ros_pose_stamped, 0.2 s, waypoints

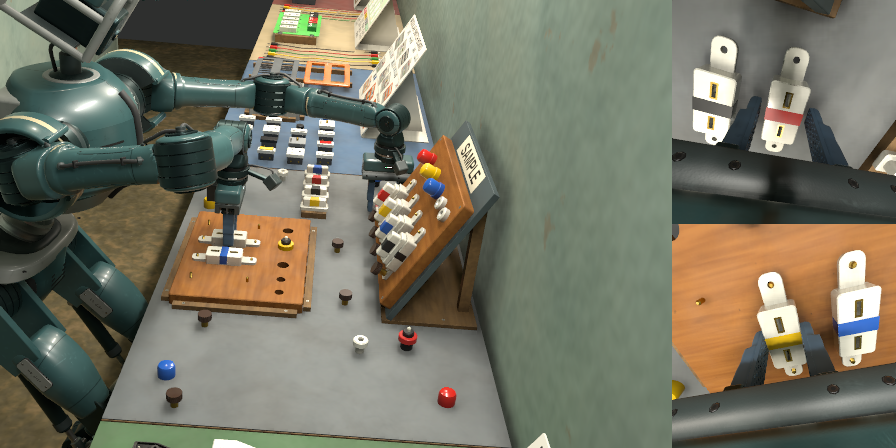R 334 9 841, -1 0 -100, 14 -99 0, 35. L 617 281 819, 1 0 -100, -99 -16 -1, 48. Base. Camera 696 -1318 1595, -10 88 -46, 98 15 8
right_pose: {position: {x: 0.3340, y: 0.0095, z: 0.8413}, orientation: {x: -0.997, y: -0.071, z: 0.003, w: 0.002}}
right_gripper: {position: 0.0350}
left_pose: {position: {x: 0.6173, y: 0.2810, z: 0.8191}, orientation: {x: -0.763, y: 0.647, z: -0.003, w: 0.001}}
left_gripper: {position: 0.0483}
base: {forward: 0.0000, left: 0.0000, turn_left: 0.000}

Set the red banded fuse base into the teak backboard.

right_pose: {position: {x: 0.3341, y: 0.0092, z: 0.8401}, orientation: {x: -0.997, y: -0.071, z: 0.003, w: 0.001}}
right_gripper: {position: 0.0000}
left_pose: {position: {x: 0.6174, y: 0.2812, z: 0.8193}, orientation: {x: -0.763, y: 0.647, z: -0.003, w: 0.001}}
left_gripper: {position: 0.0130}
base: {forward: -0.0002, left: 0.0001, turn_left: 0.000}
